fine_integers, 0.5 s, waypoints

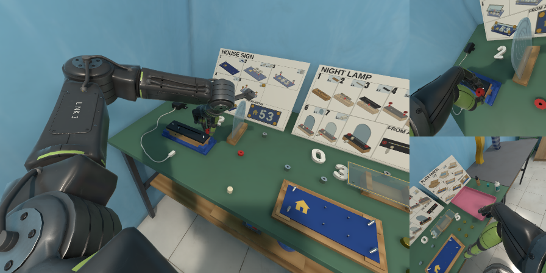R 323 -364 1107, 55 52 -65, 46 -84 -27, 96, tips 15 -12 123, 21 106 124, 4 106 125, -13 107 122, -28 104 102. L 493 361 889, 0 0 -100, -47 -88 0, 17, tips 15 -29 124, 24 -61 125, 6 -61 125, -10 -42 56, -21 -41 51. Base. Head 39 41. Camera 86 52 1305, 59 47 -66, 63 -78 0
32262,-36355,110669,-24643,-4766,-9776,9600,1493,-1203,12306,2112,10565,12424,394,10633,12532,-1255,10668,12163,-2816,10436,10223,49339,36082,88870,-30464,7671,57,1657,1496,-2932,12430,2368,-6087,12544,577,-6092,12505,-974,-4196,5630,-2146,-4085,5107,0,0,0,6776,7211

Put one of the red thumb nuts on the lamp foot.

32254,-36365,110666,-24650,-4774,-9775,9600,1492,-1200,12307,2113,10562,12425,393,10631,12533,-1256,10666,12164,-2816,10434,10224,49904,39080,87601,-31346,2554,34,198,1611,-4147,12120,2303,-5422,12333,567,-5550,12303,-992,-4154,5655,-2105,-4088,5103,-4,19,1,6770,7212
